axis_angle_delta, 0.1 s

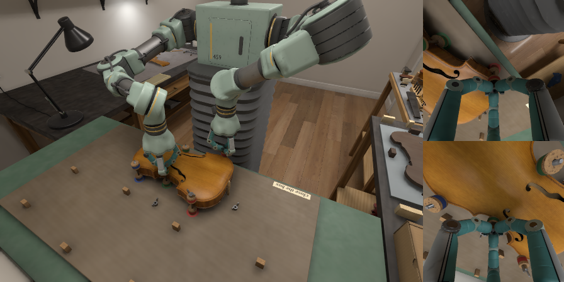R 510 -23 913, 0 0 -100, -13 99 0, 8, tips 0 -12 131, 10 5 131, -11 6 132. L 343 110 914, 0 0 -100, -98 18 0, 8, tips 0 12 132, 8 -5 132, -12 -7 132. Base. Camera 850 332 1392, -69 -37 -62, -47 88 0

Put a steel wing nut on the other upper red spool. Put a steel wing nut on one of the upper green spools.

right position: 0.1 0.0 0.1; rotation: 0.00 0.00 -1.00 30.8; gripper: 0.0; thumb: 0.0 0.6 -0.4; index: -1.0 -0.3 -0.7; middle: 1.1 -0.6 -0.8
left position: 0.0 0.1 0.0; rotation: 0.00 0.00 -1.00 30.8; gripper: 0.0; thumb: 0.0 -0.7 -0.4; index: -0.9 0.5 -0.6; middle: 1.2 0.6 -0.9
base: 0.0 0.0 0.0
